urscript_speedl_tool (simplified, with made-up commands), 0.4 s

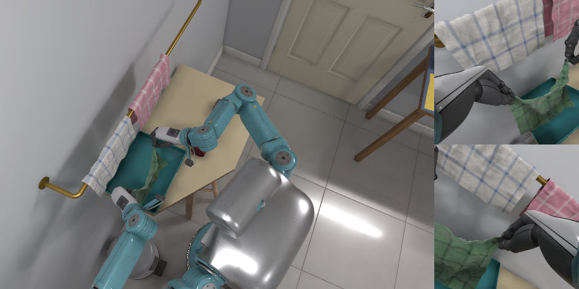R -114 1118 478, -40 91 -1, -83 -37 42, 0, tips 14 40 125, 22 50 125, 5 52 125. L -192 1117 294, 6 92 38, 87 13 -47, 0, tips 12 -41 126, 22 -49 125, 4 -49 126. Base. Camera 2213, 9 91 40, 100 -10 0

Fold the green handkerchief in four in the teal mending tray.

right: speedl(in_tool([0.000, 0.000, 0.000, 0.00, 0.00, 0.00]), a=5)
right: rq_move(255)
right: set_thumb([0.000, 0.000, 0.000])
right: set_index([0.000, 0.000, 0.000])
right: set_middle([0.000, 0.000, 0.000])
left: speedl(in_tool([0.001, -0.001, -0.002, 0.01, -0.03, 0.01]), a=5)
left: rq_move(255)
left: set_thumb([0.000, 0.000, 0.000])
left: set_index([0.000, 0.000, 0.000])
left: set_middle([0.000, 0.000, 0.000])
set_base([0.000, 0.000, 0.000])
